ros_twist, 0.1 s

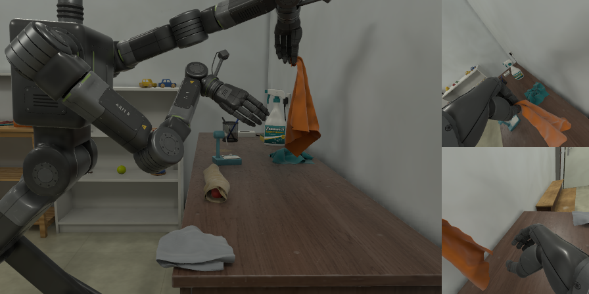R 526 34 1016, 79 20 -58, 25 -97 0, 35, tips 15 22 124, 21 72 125, 4 72 125, -13 72 122, -28 74 109. L 635 111 1174, 12 19 -97, -18 -96 -21, 0, tips 14 -42 124, 17 -53 126, 3 -47 124, -13 -47 122, -27 -49 110. Base. Camera 374 -993 1108, 4 98 -18, 100 -3 1

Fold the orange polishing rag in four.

right_twist: {linear: {x: 0.000, y: 0.000, z: 0.000}, angular: {x: 0.00, y: 0.00, z: 0.00}}
right_gripper: {position: 0.035}
right_thumb: {thumb_x: 0.000, thumb_y: 0.000, thumb_z: 0.000}
right_index: {index_x: 0.000, index_y: 0.000, index_z: 0.000}
right_middle: {middle_x: 0.000, middle_y: 0.000, middle_z: 0.000}
right_ring: {ring_x: 0.000, ring_y: 0.000, ring_z: 0.000}
right_little: {little_x: 0.000, little_y: 0.000, little_z: 0.000}
left_twist: {linear: {x: 0.000, y: 0.000, z: 0.000}, angular: {x: 0.00, y: 0.00, z: 0.00}}
left_gripper: {position: 0.000}
left_thumb: {thumb_x: 0.000, thumb_y: 0.000, thumb_z: 0.000}
left_index: {index_x: 0.000, index_y: 0.000, index_z: 0.000}
left_middle: {middle_x: 0.000, middle_y: 0.000, middle_z: 0.000}
left_ring: {ring_x: 0.000, ring_y: 0.000, ring_z: 0.000}
left_little: {little_x: 0.000, little_y: 0.000, little_z: 0.000}
cmd_vel: {linear: {x: 0.000, y: 0.000}, angular: {z: 0.00}}
